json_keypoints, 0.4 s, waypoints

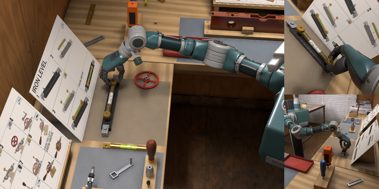R 745 -27 62, 0 0 -100, 78 62 0, 23, tips 17 28 124, 25 67 126, 6 66 125, -10 40 62, -21 40 56. Base. Camera 29 1102 1426, 31 -60 -74, -89 -45 -1
{"arm": {"points": [745.0, -26.5, 181.8, 728.3, -40.4, 61.8, 762.1, -13.4, 61.8], "thumb": [16.5, 28.4, 124.5], "index": [24.8, 66.8, 125.8], "middle": [6.2, 66.4, 124.7], "ring": [-9.7, 39.8, 61.9], "little": [-21.4, 39.8, 55.6]}, "base": [0.0, 0.0, 0.000]}

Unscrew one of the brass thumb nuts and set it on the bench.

{"arm": {"points": [745.4, -26.7, 182.3, 725.3, -23.9, 62.4, 764.6, -29.7, 62.3], "thumb": [15.3, 31.2, 124.5], "index": [23.5, 63.2, 125.8], "middle": [6.2, 65.4, 125.7], "ring": [-9.7, 39.8, 66.1], "little": [-21.2, 38.8, 59.9]}, "base": [-0.1, 0.1, 0.000]}
